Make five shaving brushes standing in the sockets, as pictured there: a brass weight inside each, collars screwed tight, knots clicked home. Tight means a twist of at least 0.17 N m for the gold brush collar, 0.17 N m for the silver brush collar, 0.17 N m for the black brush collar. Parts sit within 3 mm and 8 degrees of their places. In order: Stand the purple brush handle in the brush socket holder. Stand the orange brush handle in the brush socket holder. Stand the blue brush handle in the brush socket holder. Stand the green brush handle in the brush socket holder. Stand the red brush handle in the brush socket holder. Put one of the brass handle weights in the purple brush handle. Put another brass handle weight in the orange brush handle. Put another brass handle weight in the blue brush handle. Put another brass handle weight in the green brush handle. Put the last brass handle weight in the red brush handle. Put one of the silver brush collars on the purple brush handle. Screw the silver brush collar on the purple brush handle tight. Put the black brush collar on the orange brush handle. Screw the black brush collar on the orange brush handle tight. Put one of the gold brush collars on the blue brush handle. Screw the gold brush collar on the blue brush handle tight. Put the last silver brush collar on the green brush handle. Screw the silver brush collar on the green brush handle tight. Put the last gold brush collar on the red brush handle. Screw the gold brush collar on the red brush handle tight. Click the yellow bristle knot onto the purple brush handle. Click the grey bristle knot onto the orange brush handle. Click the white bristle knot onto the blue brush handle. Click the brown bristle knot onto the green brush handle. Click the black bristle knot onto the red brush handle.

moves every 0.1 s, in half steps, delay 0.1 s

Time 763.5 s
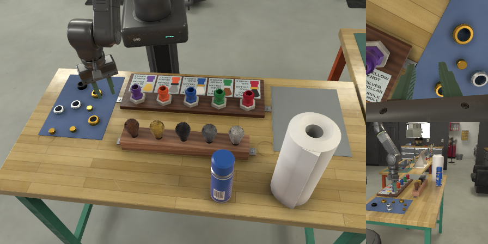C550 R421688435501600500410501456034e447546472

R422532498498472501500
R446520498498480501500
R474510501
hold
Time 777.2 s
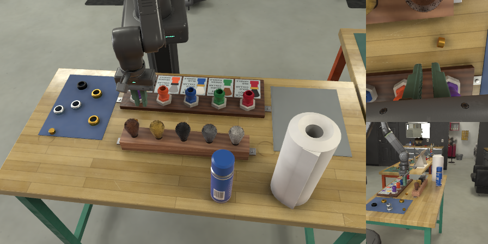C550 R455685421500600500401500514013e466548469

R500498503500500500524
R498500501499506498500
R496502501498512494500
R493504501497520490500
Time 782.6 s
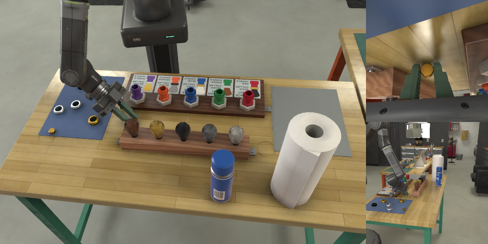C550 R446701418563571470543500590018e426568457

R495468497515502511500
R493468498523504517500
R489466496525506523500
R486466493526508525500
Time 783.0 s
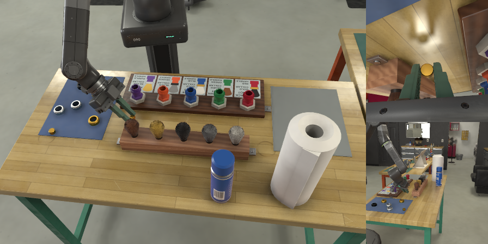C550 R445694417555581479545493589018e434559461

R482468489526508525500
R479474484526506525500
R476486478526508525500
R474494475526508525500
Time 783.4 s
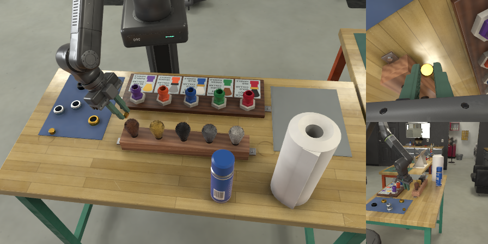C550 R440688413538592493552485584018e443556462

R471500475525508526500
R470500473525508526500
R470500473525508526500
R471500475523508527500
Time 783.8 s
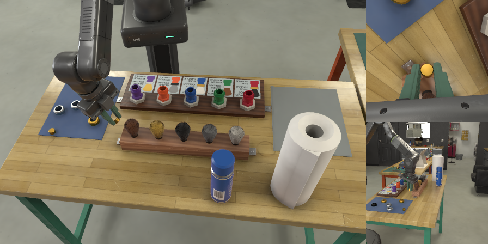C550 R433688407519598511560480577018e447561456

R471498475522508529500
R471498475522508529500
R471498475522508529500
R471500472522508529500
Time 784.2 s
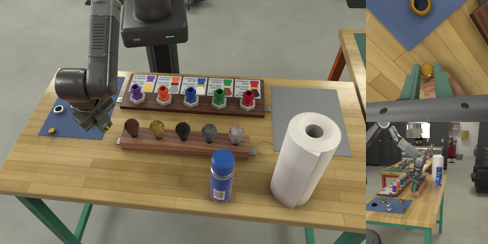C550 R427688401499596527569481569018e450570449

R471504475522508529500
R473512478520506530500
R479520484520506530500
R484528490519506531500
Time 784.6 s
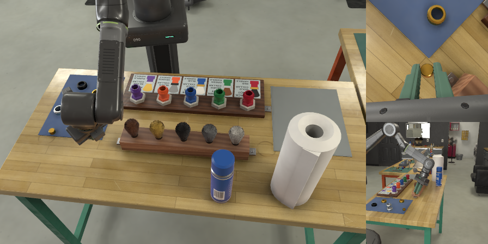C550 R421690395480588543577487563018e453585440

R485532494519506531500
R488532495517506530500
R490528498515504524500
R494522500510502518500
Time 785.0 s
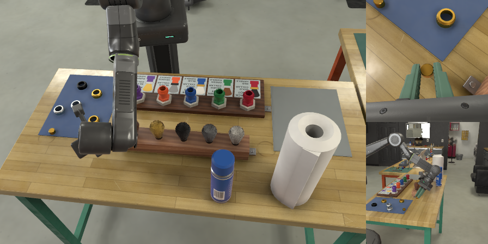C550 R417697393464575555582497558018e456602434

R496518501506502510500
R497516500
R497510500
hold
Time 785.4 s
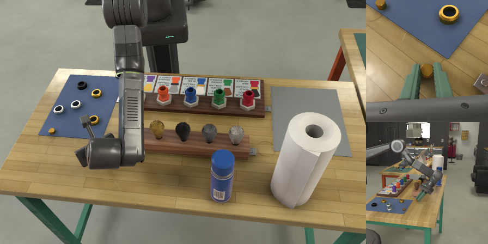C550 R417701393460570559582500557018e456608433

hold
R501502502499498498519
hold
hold
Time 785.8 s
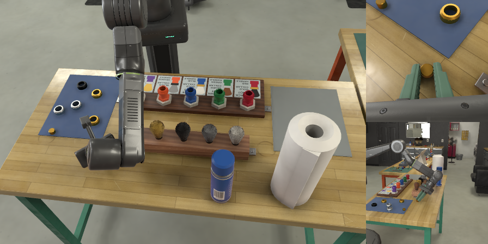C550 R417701393459570559582500557018e457608433

hold
hold
R500498503
R498488504
